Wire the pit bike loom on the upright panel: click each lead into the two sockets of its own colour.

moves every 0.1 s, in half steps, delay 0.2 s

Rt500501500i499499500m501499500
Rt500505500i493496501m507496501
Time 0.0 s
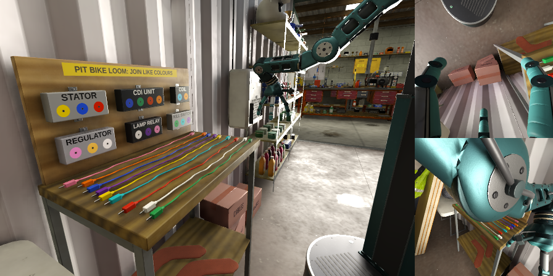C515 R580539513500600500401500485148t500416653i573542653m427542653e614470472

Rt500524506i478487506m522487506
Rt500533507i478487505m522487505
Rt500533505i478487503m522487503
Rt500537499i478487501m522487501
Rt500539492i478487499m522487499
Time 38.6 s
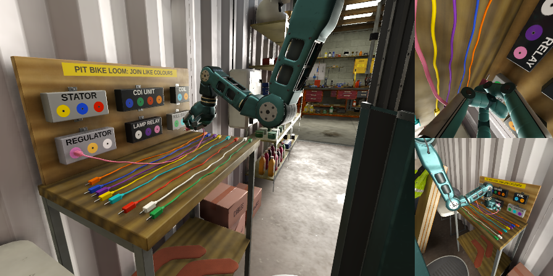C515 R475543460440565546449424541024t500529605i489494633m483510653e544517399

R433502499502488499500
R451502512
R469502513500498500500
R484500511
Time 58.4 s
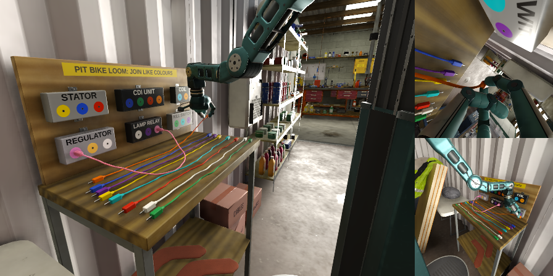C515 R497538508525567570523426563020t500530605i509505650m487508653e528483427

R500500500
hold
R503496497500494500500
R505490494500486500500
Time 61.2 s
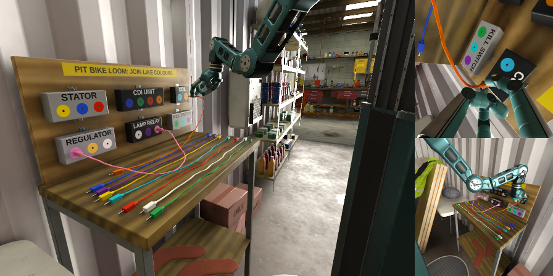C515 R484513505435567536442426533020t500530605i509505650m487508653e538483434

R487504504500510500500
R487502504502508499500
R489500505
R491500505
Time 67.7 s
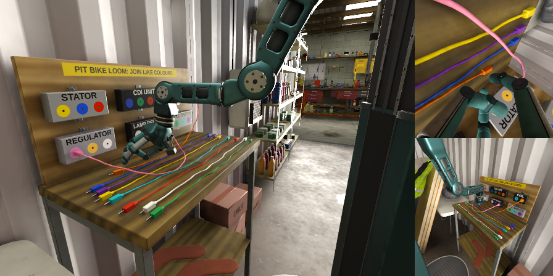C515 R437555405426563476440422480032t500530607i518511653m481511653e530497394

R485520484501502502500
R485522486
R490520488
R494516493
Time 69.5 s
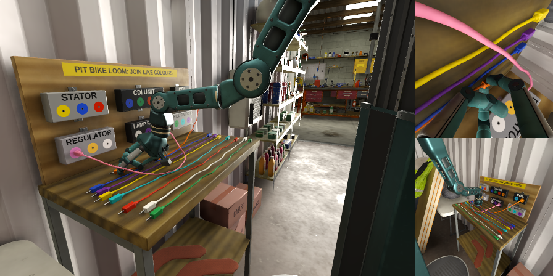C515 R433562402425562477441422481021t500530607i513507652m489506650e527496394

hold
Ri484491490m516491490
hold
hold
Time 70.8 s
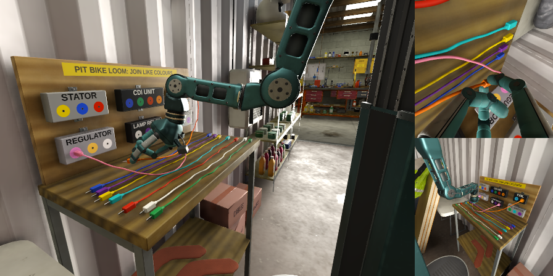C515 R451550393426563477440422481020t500530606i514508652m491505649e548503386

R506534492
R499520498
R500508500
hold
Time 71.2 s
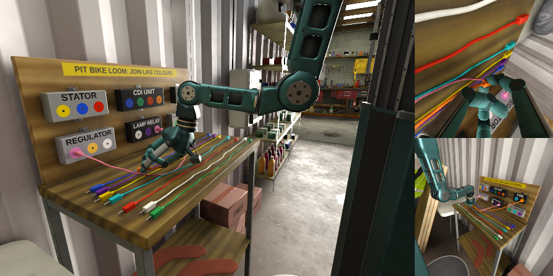C515 R455556389426563477440422481020t500530606i514508652m491505649e552504385

hold
R500498500
R500490500e498488501
R500474500e498472501
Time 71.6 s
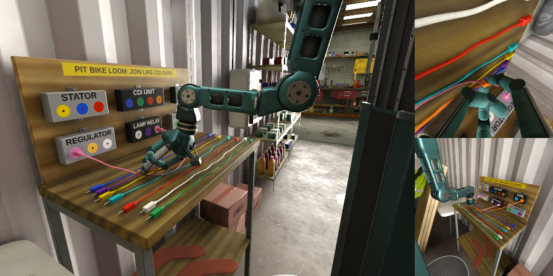C515 R455557389426563476440422481020t500530606i514508652m491505649e552504385

R500460500e498460501
R500458500e498458501
R500468500e498466501
Re498482501
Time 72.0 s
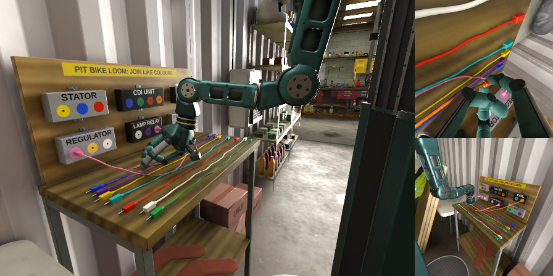C515 R455550389426563476440422481020t500530606i514508652m491505649e552497385

hold
R500500500
hold
hold
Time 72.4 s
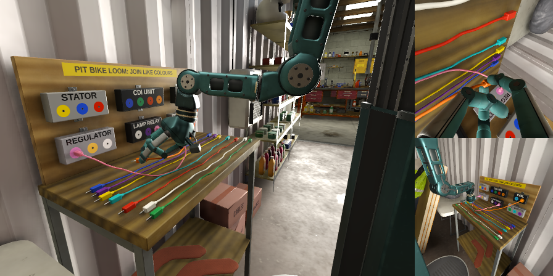C515 R455548389426563476440422481020t500530606i514508652m491505649e552495385

R507490517500506500500
R515480535500514500500
R521468558500522500500
R526460576500530500500
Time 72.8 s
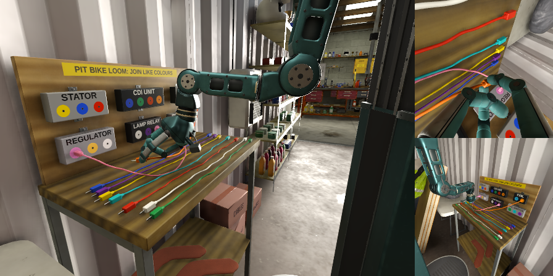C515 R456546391425563479440422482020t500530606i514508652m491505649e553495385

R533452590499536498500
R536448600499540498500
R533444605500540500500
R531444604500540500500
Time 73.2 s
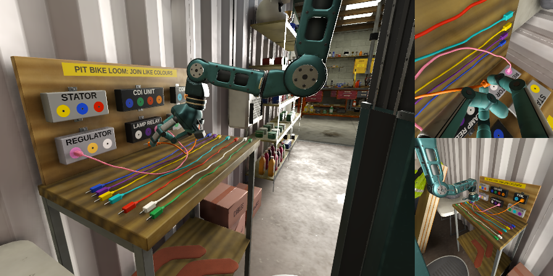C515 R462538408423563495437423497020t500530606i514508652m492505649e557495386

R527444605502542499500
R523444608502540499500
R516446610500538500500
R507448608500536500500
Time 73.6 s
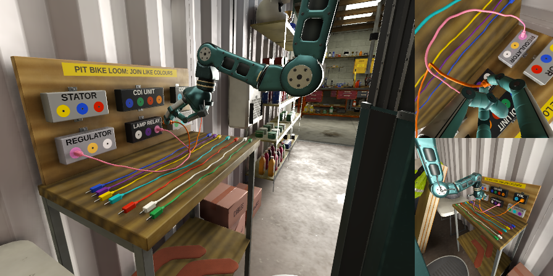C515 R469526430425563518438423515020t500530606i514508652m492505649e554495389

R493456602500530500500
R478462594502522501500
R463474573502514499500
R457486552499510496500
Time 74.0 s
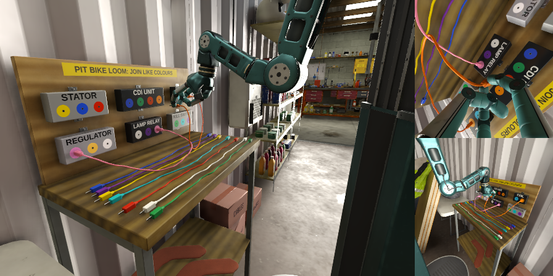C515 R470516453430563535444422529020t500530606i514508652m492505649e545492399

R460496533
R468500520
R483500507
hold
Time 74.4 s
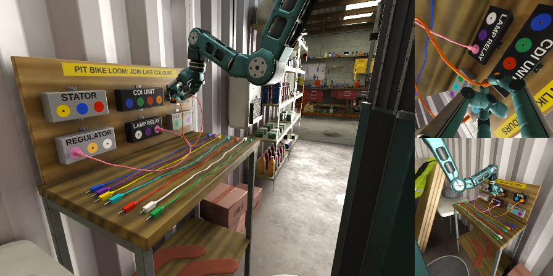C515 R462514463434564538444423532020t500530606i514508652m492505649e536488407

R502500499
hold
hold
hold
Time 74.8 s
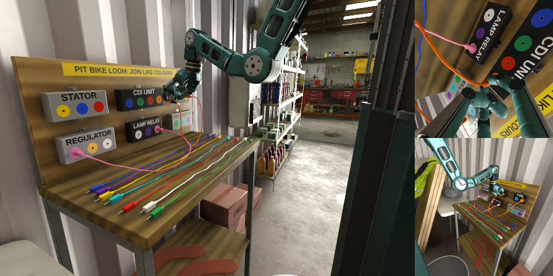C515 R461513464434564538445423532020t500530606i514508652m492505649e536487407

hold
R495500504501494502500
R492502507503488503500
R490502509504486505500
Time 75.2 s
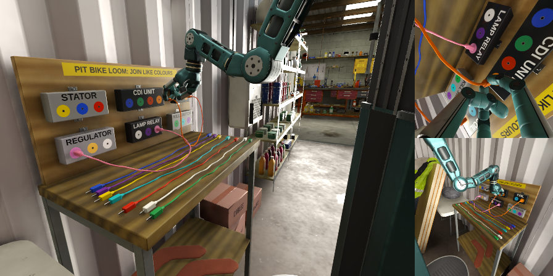C515 R461514464433564537444423531020t500530606i514508652m492505649e536487407

R490502507504488505500
R490502507503492503500
R491500505
R491498505
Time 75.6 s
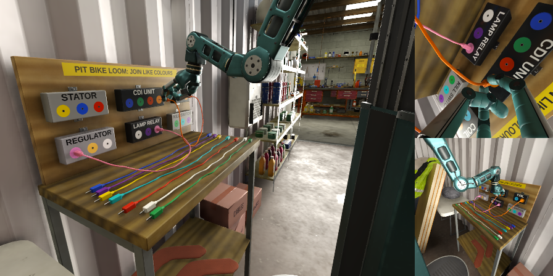C515 R459514466428561533444421524020t500530606i514508652m492505649e536487408

R489498505
R486500508
R482500509
R478502511
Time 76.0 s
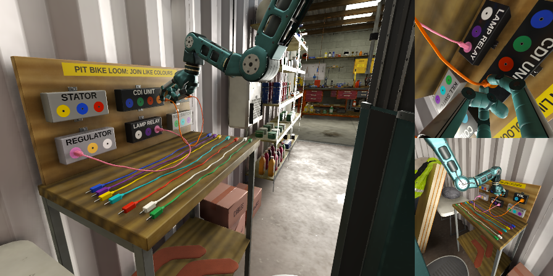C515 R457514467428561533444421524020t500530606i514508652m492505649e534486410

R472504512
R470504513
R469504515t500500501
R471504515
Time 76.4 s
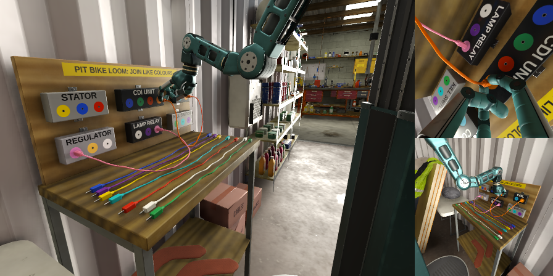C515 R455514468428561533444421524020t500530606i515509651m493504648e532484411

R478504511t500500499
R485502506500500500500
R492500502
R492502502
